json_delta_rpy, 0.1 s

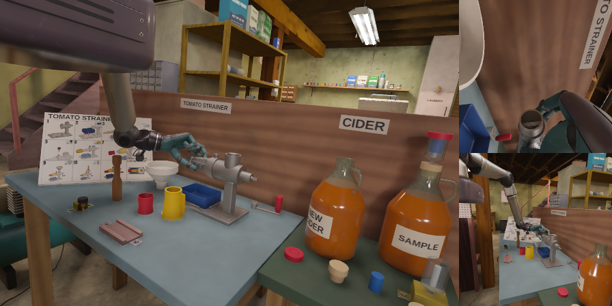R 568 176 902, 26 -81 -53, 91 1 42, 32, tips 17 20 124, 24 65 126, 7 68 125, -10 43 56, -22 42 51. Camera -37 -335 1110, 82 54 -21, 56 -82 9

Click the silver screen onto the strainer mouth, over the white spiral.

{"arm": {"position": {"x": 0.1, "y": -2.4, "z": -1.1}, "grip": 0.18, "thumb": {"thumb_x": -1.7, "thumb_y": -9.9, "thumb_z": 7.0}, "index": {"index_x": -0.3, "index_y": 3.8, "index_z": 2.0}, "middle": {"middle_x": 0.2, "middle_y": 4.5, "middle_z": 3.1}}}
